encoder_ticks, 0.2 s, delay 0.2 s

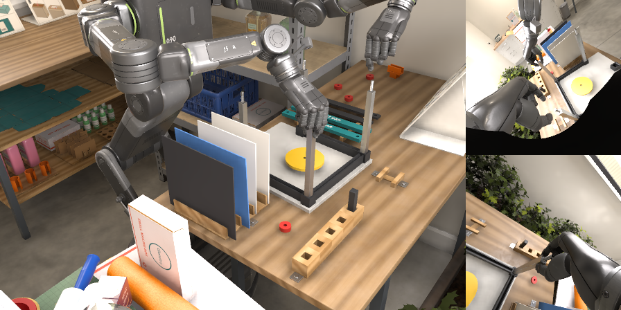R joints 94 27 -92 91 56 -77 74, 579 -86 1032, 2 0 -100, 99 -10 2, 3, tips 16 34 124, 16 59 125, 7 45 63, -10 43 56, -22 41 51. L joints 83 13 -22 37 67 -110 -72, 599 176 1113, -1 -1 -100, 3 100 -1, 18, tips 15 -24 124, 15 -70 126, 6 -44 75, -10 -41 66, -21 -40 59. Torso joints 335. Base. Camera 1095 -928 1629, -56 61 -56, 76 65 -5
3113,2355,1003,3082,2684,1174,2894,3,16,34,124,16,59,125,7,45,63,-10,43,56,-22,41,51,2995,2191,1800,2469,2805,795,1226,18,15,-24,124,15,-70,126,6,-44,75,-10,-41,66,-21,-40,59,335,0,0,2048

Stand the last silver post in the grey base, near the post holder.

3100,2355,998,3084,2671,1181,2901,0,19,61,113,21,33,113,7,45,63,-11,42,56,-21,41,51,2995,2191,1801,2469,2805,795,1226,18,15,-24,124,15,-70,126,6,-43,74,-10,-41,66,-21,-40,59,335,0,0,2048
